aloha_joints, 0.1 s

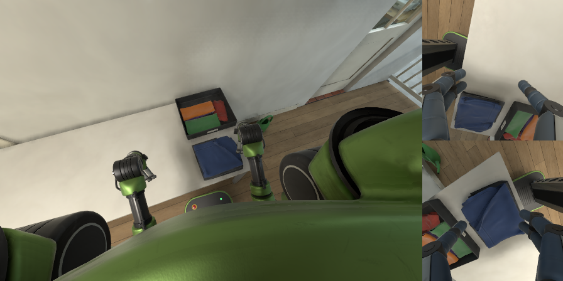R joints 1 -21 141 -12 -81 -164, 365 -250 263, 0 0 -100, -94 34 0, 90, tips 0 -54 146, 12 53 147, -12 53 147. L joints 0 -24 142 -11 -80 -164, 350 240 261, 0 0 -100, 95 30 0, 89, tips 0 54 145, 12 -53 147, -12 -52 147. Torso joints 771. Base. Camera 91 -16 955, 42 -11 -90, -26 -97 0
[-0.006, -0.414, 2.485, -0.196, -1.400, -2.865, 0.71, 0.000, 0.054, 0.145, 0.012, -0.053, 0.147, -0.012, -0.052, 0.147, 0.021, -0.363, 2.454, -0.212, -1.421, -2.857, 0.71, 0.000, -0.054, 0.146, 0.012, 0.053, 0.147, -0.012, 0.053, 0.147, 0.771, 0.000, 0.000, 0.000]

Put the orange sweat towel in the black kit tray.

done
